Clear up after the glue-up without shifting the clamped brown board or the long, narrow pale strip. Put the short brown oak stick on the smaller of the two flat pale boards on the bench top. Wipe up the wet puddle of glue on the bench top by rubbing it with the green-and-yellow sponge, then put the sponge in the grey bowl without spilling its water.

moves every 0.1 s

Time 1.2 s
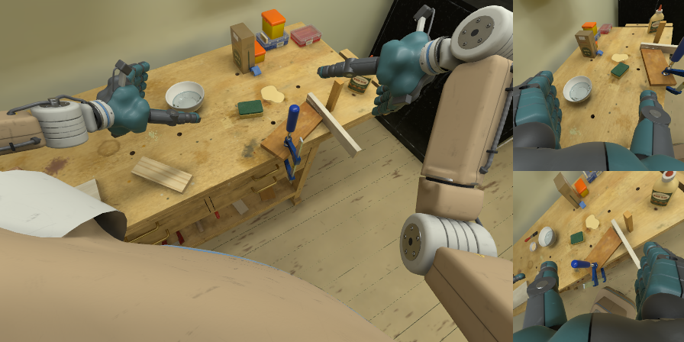C560 R562607373465577553591541501157t500404681i543593684m514593684r486593684l457593684e573600270 L434620374541550576581518444156t500597680i543407683m514407683r486407683l457407683e356549270

R501498498 L499497498t500499500i500501500m500501500r500501500l500501500
R505498498500501500500 L505496500t500494500i500506500m500506500r500506500l500506500
R511498497500502500500 L514494503499501500500t500488500i500512500m500512500r500512500l500512500
R520499496500503500500 L524493506498501501500t500488500i500512500m500512500r500512500l500512500
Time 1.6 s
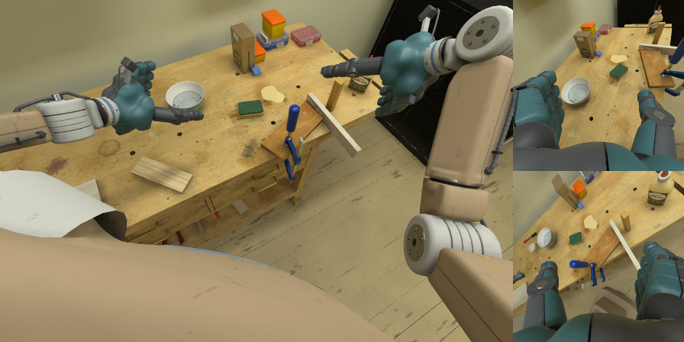C560 R564607373466577553591541500157t500404681i543593684m514593684r486593684l457593684e574600269 L437620375542551575581518444153t500592681i543412684m514412684r486412684l457412684e357553270

R528499495500505500500 L534492509497502501500t500489500i500511500m500511500r500511500l500511500
R532499495500506500500 L542492511497503501500t500490499i500511500m500511500r500511500l500511500
R534499495501506500500 L547491512496504501500t500490499i500511500m500511500r500511500l500511500
R531499495501505501500 L550491513496504501500t500490500i500511500m500511500r500511500l500511500
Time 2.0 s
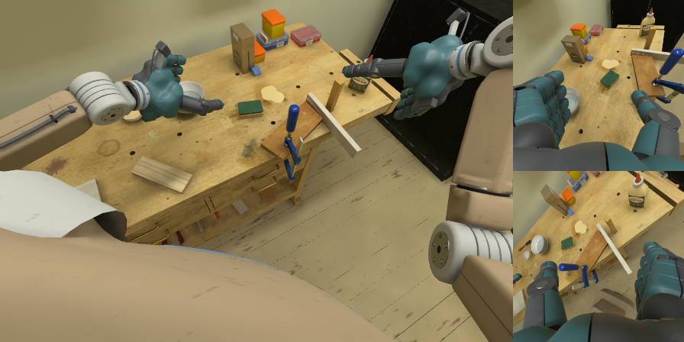C560 R578607371471577556591541491157t500404681i543593684m514593684r486593684l457593684e583600266 L457617382544555571578516439124t500578681i543428684m514428684r486428684l457428684e367579275

R523498495500504500500 L550491514496504501500t500489500i500511500m500511500r500511500l500511500
R514498496500503500500 L549492514496503501500t500489500i500511500m500511500r500511500l500511500
R506498498 L549491515496503501500t500489500i500511500m500511500r500511500l500511500
L549491515496503501500t500489500i500511500m500511500r500511500l500511500
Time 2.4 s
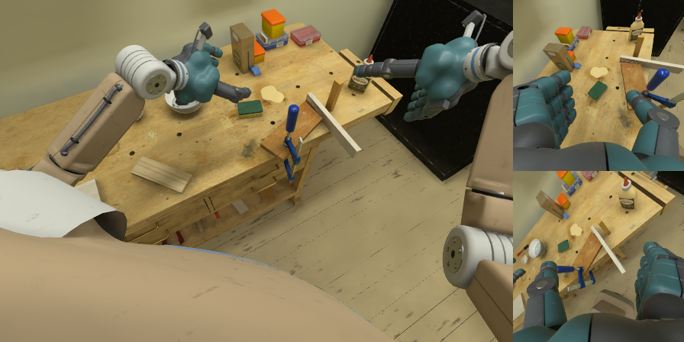C560 R583607370472577557590541488157t500404681i543593684m514593684r486593684l457593684e587599264 L478614389546560565575513435100t500567681i543441684m514441684r486441684l457441684e392603287

L549491514496503501500t500489500i500511500m500511500r500511500l500511500
L549491514496503501500t500489500i500511500m500511500r500511500l500511500
L549491514496503501500t500489500i500512500m500512500r500512500l500512500
L550490514496503500500t500489500i500505500m500505500r500505500l500505500
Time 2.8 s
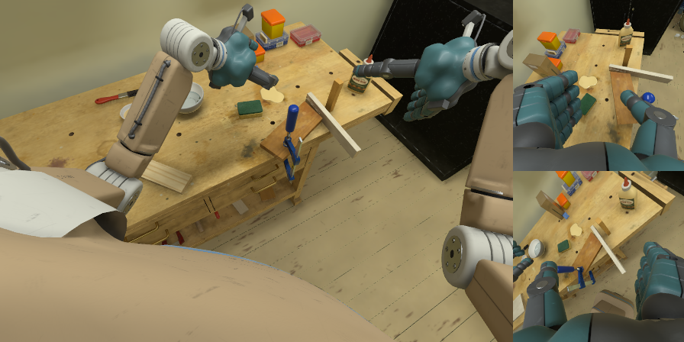C560 R583607370472577557590541488157t500404681i543593684m514593684r486593684l457593684e587599263 L499611396549564559571510430076t500556681i543454684m514454684r486454684l457454684e421612299

L549490514496503500500t500489500i500505500m500505500r500505500l500505500
R500498498 L549491515496503501500t500497499
L548491515497503501500i500502500m500502500r500502500l500502500
L548491515497503501500t500496500i500502500m500502500r500502500l500502500
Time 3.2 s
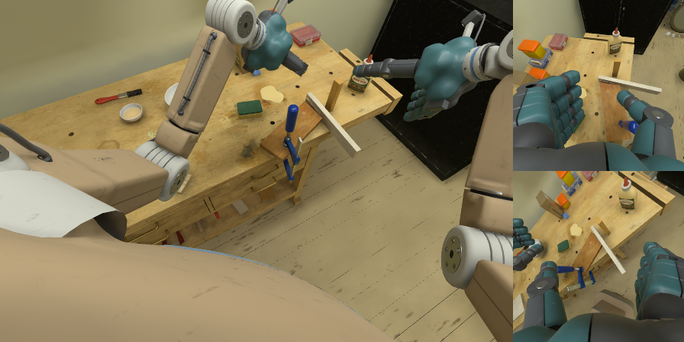C561 R583607370472577557590541488157t500404681i543593684m514593684r486593684l457593684e586600263 L518609402551568553568507427068t500550680i543456684m514456684r486456684l457456684e445609310

L548491515497503501500t500493499i500503499m500503499r500503499l500503499
L548490515497502501500t500499500i500501500m500501500r500501500l500501500
L548491515497502500500t500499500i500501500m500501500r500501500l500501500
L547491515497502500500t500499500
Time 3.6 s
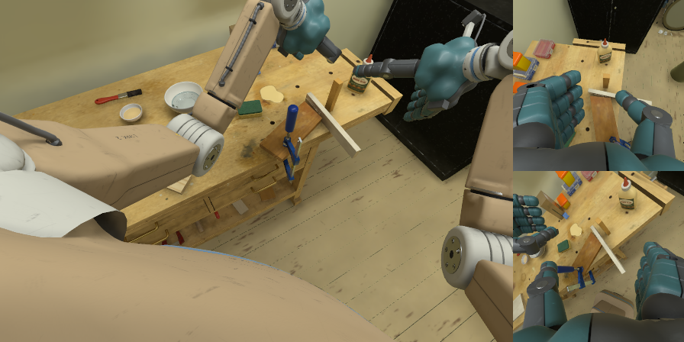C561 R583607370472577557590541488157t500404681i543593684m514593684r486593684l457593684e586600263 L542606410552572546564503423063t500547680i543458684m514458684r486458684l457458684e464598319

L544491515497502500500t500498500
L539491514498502500500
L528494510498501500500
L515496506499500500500
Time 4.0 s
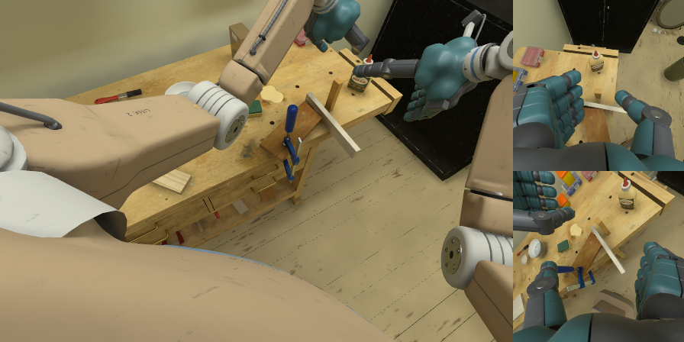C561 R582607370472577557590541488157t500404681i543593684m514593684r486593684l457593684e586600263 L559603415552575541561500421062t500546680i543458684m514458684r486458684l457458684e476585326

L504497503
L497498501501500499500
hold
hold
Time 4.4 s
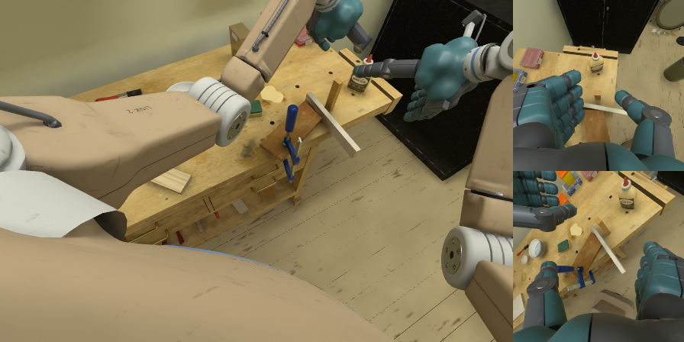C561 R582607370472577557590541488157t500404681i543593684m514593684r486593684l457593684e586600263 L559603415553574541561500421062t500546680i543458684m514458684r486458684l457458684e477584326

hold
R499498499
R498497498 L498498498
L497497498
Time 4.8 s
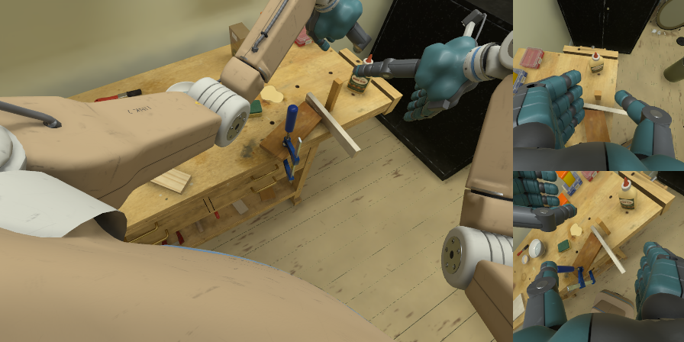C561 R582606370472577557590541488157t500404681i543593684m514593684r486593684l457593684e586600263 L559603415553574541561500421062t500546680i543458684m514458684r486458684l457458684e477584326

R498497498
hold
hold
hold
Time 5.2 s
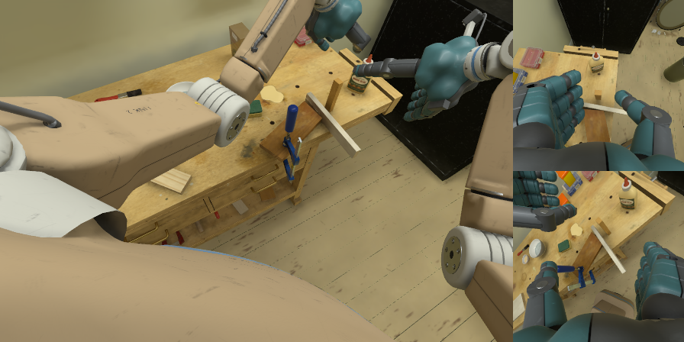C561 R582606370472577557590541488157t500404681i543593684m514593684r486593684l457593684e586600263 L559603416553574541561500421062t500546680i543458684m514458684r486458684l457458684e477584326

R499501499 L499500499
R499506499e501504504 L499506498e502501504
R499513499e501512505 L499513498e502509504
R499519499e501517504 L499520498e502515504
